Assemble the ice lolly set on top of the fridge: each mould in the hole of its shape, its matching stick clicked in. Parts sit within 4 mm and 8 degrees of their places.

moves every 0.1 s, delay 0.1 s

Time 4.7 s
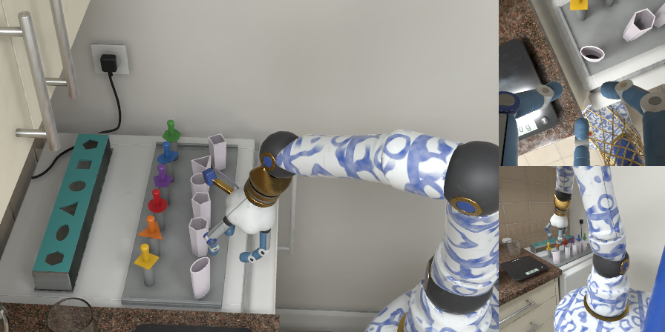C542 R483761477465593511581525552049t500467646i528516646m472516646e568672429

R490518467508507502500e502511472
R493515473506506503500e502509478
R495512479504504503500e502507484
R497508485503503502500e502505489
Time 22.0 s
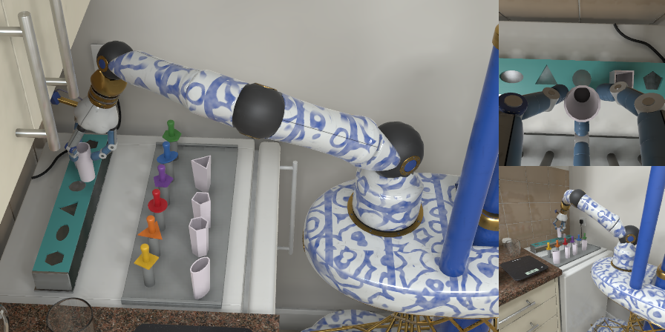C542 R404770554460592500548521585036t500474646i523513646m478513646e497708509

R499500500500500501500
R492502500501500502500
R485505500501500502500
R485509500
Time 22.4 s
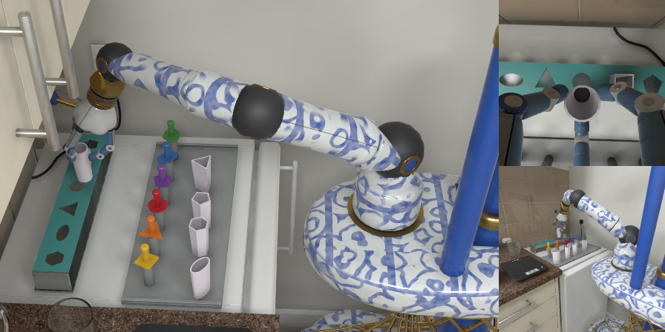C542 R402771554459591501547521586036t500474646i523513646m478513646e497709509

R489511500500501502500
R495512500
R499515500
R500521500
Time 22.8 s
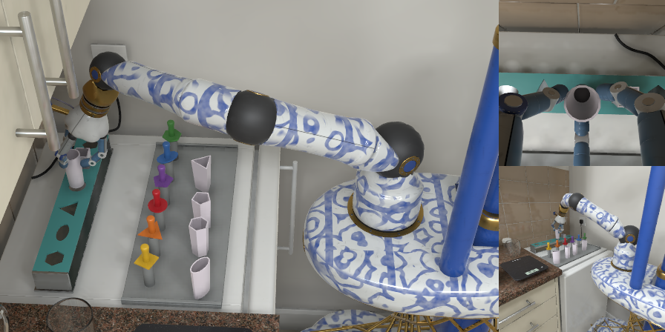C542 R398776554457590501548521585036t500474646i523513646m478513646e494713510

R500525500
R500525500
R500521500
R500514500
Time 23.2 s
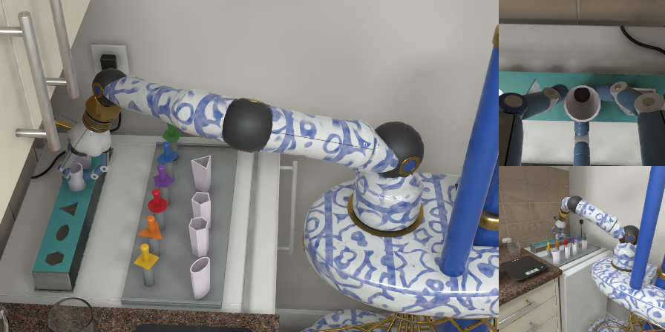C542 R398786554457590501548522585036t500474646i523513646m478513646e492716509

R501508500
hold
R500501500
hold
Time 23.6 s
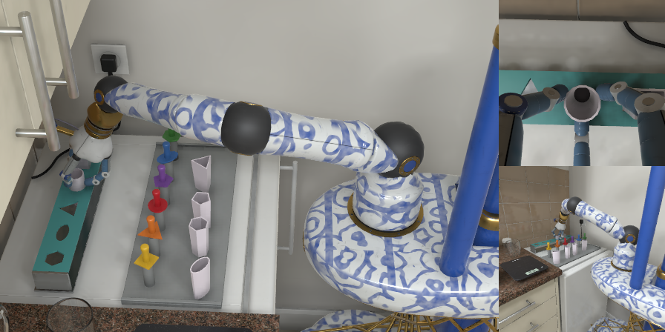C542 R398789554457590501548522585036t500474646i523513646m478513646e492718509

hold
Rt500503499i496497499m503498499
Rt500501500i499499500m501499500
Rt500499500i501500500m499500500
Rt500499500i501501500m499501500
Rt500498500i502501500m498501500
Rt500498500i502502500m498501500
Rt500495500i504502500m496502500
Ri503502500m496502500
